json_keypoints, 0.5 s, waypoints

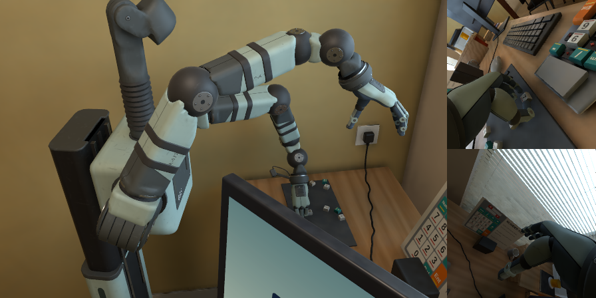R 562 15 564, 0 0 -100, 100 0 0, 81, tips 13 -10 103, 18 89 104, 3 90 105, -11 90 102. L 414 319 11, 1 0 -100, -18 98 -1, 11, tips 14 -22 91, 14 -56 92, 5 -36 62, -8 -34 55. Base. Camera 402 -822 1065, -16 81 -56, 99 16 -6
{"right": {"points": [562.7, 15.2, 684.5, 512.1, 14.9, 564.6, 612.7, 14.9, 564.4], "thumb": [12.5, -10.3, 103.3], "index": [17.8, 89.0, 104.3], "middle": [3.3, 89.6, 105.3], "ring": [-10.6, 89.9, 102.2]}, "left": {"points": [412.5, 319.0, 131.5, 410.8, 333.9, 11.4, 416.5, 303.3, 11.6], "thumb": [14.2, -22.5, 90.7], "index": [14.3, -56.2, 91.7], "middle": [5.3, -36.2, 61.8], "ring": [-8.3, -34.1, 55.3]}, "base": [0.0, 0.0, 0.000]}

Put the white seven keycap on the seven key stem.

{"right": {"points": [561.9, 14.7, 684.7, 511.5, 14.6, 564.7, 612.1, 14.6, 564.6]}, "left": {"points": [411.9, 319.0, 129.4, 410.6, 331.6, 9.3, 415.4, 305.7, 9.4], "thumb": [14.3, -23.0, 90.8], "index": [14.7, -50.7, 92.0], "middle": [5.5, -36.2, 61.3], "ring": [-8.3, -34.2, 55.0]}, "base": [0.7, 0.2, -0.001]}
